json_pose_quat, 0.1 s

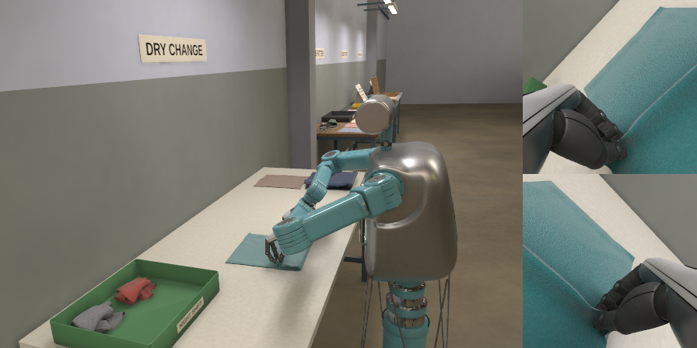R 469 -82 831, 0 0 -100, 100 2 0, 0, tips 16 38 126, 23 53 126, 7 54 128. L 460 137 830, 0 1 -100, -100 -2 0, 1, tips 15 -35 125, 21 -50 126, 2 -52 126. Base. Camera -5 1443 1539, 35 -90 -26, -93 -35 -5
{"right": {"position": [0.469, -0.082, 0.831], "rotation": [0.000, -0.699, -0.715, 0.000], "gripper": 0.000, "thumb": [0.016, 0.038, 0.126], "index": [0.023, 0.053, 0.126], "middle": [0.007, 0.054, 0.128]}, "left": {"position": [0.460, 0.137, 0.830], "rotation": [0.001, -0.714, 0.700, 0.004], "gripper": 0.001, "thumb": [0.015, -0.035, 0.125], "index": [0.021, -0.050, 0.126], "middle": [0.002, -0.052, 0.126]}, "base": [0.000, 0.000, 0.000]}

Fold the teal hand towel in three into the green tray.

{"right": {"position": [0.470, -0.082, 0.845], "rotation": [-0.005, -0.697, -0.717, -0.006], "thumb": [0.019, 0.074, 0.110], "index": [0.019, 0.032, 0.116], "middle": [0.004, 0.040, 0.120]}, "left": {"position": [0.462, 0.137, 0.843], "rotation": [0.007, -0.714, 0.700, -0.005], "gripper": 0.000, "thumb": [0.019, -0.066, 0.111], "index": [0.019, -0.029, 0.116], "middle": [0.005, -0.041, 0.120]}}
